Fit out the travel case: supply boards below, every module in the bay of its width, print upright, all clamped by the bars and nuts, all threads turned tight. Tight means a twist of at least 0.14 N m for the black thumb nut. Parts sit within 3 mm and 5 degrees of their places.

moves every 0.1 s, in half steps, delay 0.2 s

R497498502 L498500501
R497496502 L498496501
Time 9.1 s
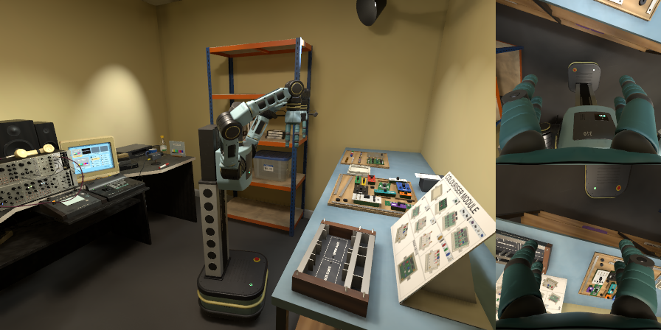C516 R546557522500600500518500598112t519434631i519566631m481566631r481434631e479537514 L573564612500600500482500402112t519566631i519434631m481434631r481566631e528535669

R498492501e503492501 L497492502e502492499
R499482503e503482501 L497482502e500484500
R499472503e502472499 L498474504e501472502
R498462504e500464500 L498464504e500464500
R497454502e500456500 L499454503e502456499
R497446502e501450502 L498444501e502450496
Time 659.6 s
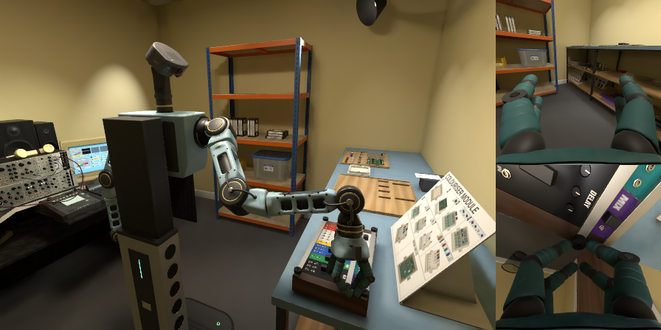C516 R561622382500597474600500499017t519485629i519518630m481509628r481491628e491578426 L377670564585490552552496414112t519566631i519434631m481434631r481566631e336600538

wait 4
Rt500504499
hold
Rt500505498
hold
R502498506
R502498508i500498500
hold
hold
hold
Rt499499501i500501501m500503503r500497503
Rt499497502i500502501m500502503r500498503
Rt499496502m500501503r500499503
R501498504t500505498i500489496m500493497r500507497
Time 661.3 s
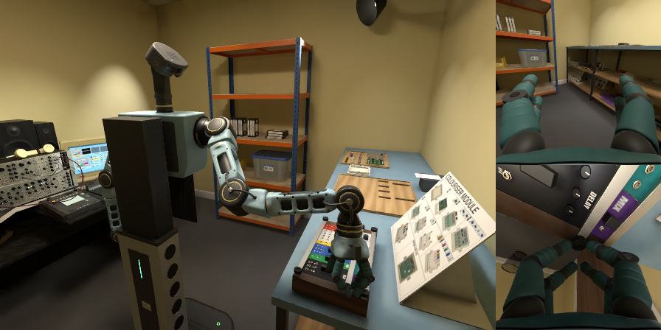C516 R561622383500597474600500499020t519483630i519519631m481511630r481489630e491578426 L377670564585490552552496414112t519566631i519434631m481434631r481566631e336600538

Rt500517493i500474489m500478488r500522488
Rt500527487i500462478m500467476r500533476
R500498500500502500500t500526487i500465478m500470478r500530478
R498498501500508500500
R498496499500514500500
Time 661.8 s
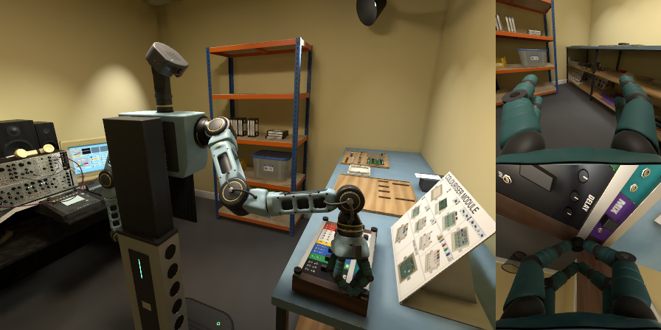C516 R562622383500597474600500499013t519484630i519514629m481505628r481495628e492579426 L377670564585490552552496414112t519566631i519434631m481434631r481566631e336600538

R496496499500524500500
R496496499500532500500
R494496500500536500500
R494496500498538501500
R494496500498540501500
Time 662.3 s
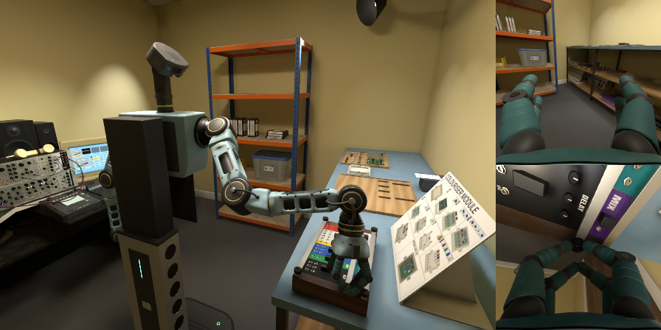C516 R561622383495597475598500482013t518485630i519514629m481505628r481495628e494579427 L377670564585490552552496414112t519566631i519434631m481434631r481566631e336600538

R494498500500540500500
R494498502500540500500
R495496504500538500500
R494496502500530500500
hold
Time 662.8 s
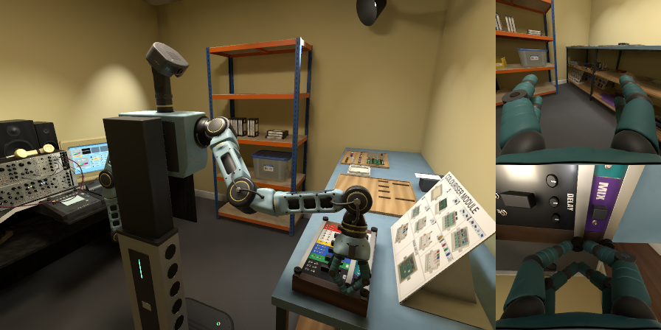C516 R560621383487597477588501453013t518485630i519514629m481505628r481495628e498578428 L377670564585490552552496414112t519566631i519434631m481434631r481566631e336600538

hold
R499498502
hold
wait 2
R497498503500510500500
R497498503500518500500
